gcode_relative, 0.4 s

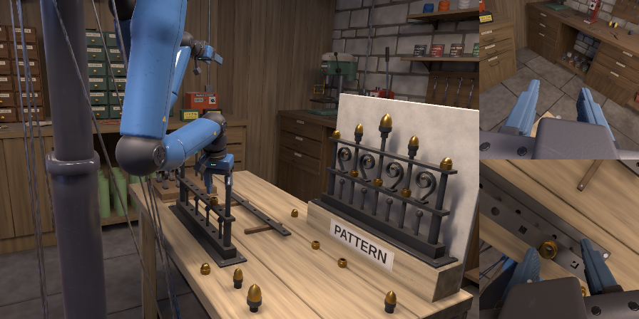R 286 -38 186, 20 20 -96, 71 -70 0, 54. L 491 496 578, 79 54 -29, 57 -82 0, 50. Base. Camera -166 -1034 573, 45 86 -25, 89 -45 3

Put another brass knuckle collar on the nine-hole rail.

T1 G91 G1 X68.9 Y-66.5 Z18.0 A1.7 B-3.4 C-11.1 S53.8
